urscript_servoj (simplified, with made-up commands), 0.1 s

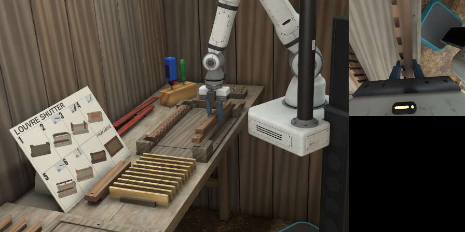R joints -46 23 140 11 16 91, 286 253 85, -3 5 -100, -83 -56 0, 30. Torso joints 529. Base. Camera -1087 1289 769, 79 -49 -36, -55 -83 -7
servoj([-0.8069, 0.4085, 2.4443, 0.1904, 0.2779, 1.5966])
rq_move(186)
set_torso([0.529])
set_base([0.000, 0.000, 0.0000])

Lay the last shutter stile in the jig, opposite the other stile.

servoj([-0.7457, 0.4381, 2.4601, 0.3854, 0.2459, 1.3443])
rq_move(211)
set_base([0.000, 0.000, -0.0005])
